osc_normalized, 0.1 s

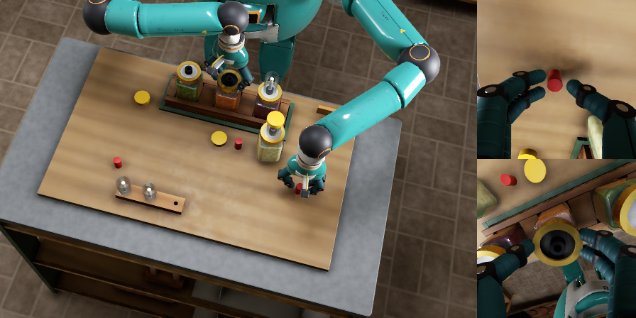R 377 20 155, 1 2 -100, -34 -94 -2, 51, tips 0 -34 145, 12 33 146, -12 34 147. L 563 254 53, 0 0 -100, 8 -100 0, 24, tips 0 21 145, 12 -20 146, -12 -21 146. Base. Camera 1229 186 1479, -44 -6 -90, -25 97 6

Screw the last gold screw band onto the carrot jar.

[0.000, 0.000, 0.000, 0.000, -0.001, -0.125, 0.43, 0.000, 0.000, 0.000, 0.000, 0.000, 0.000, 0.000, 0.000, 0.000, 0.000, 0.000, 0.000, 0.000, 0.000, 0.000, 0.59, 0.000, 0.000, 0.000, 0.000, 0.008, 0.007, 0.000, 0.016, -0.001, 0.000, 0.000, 0.000]
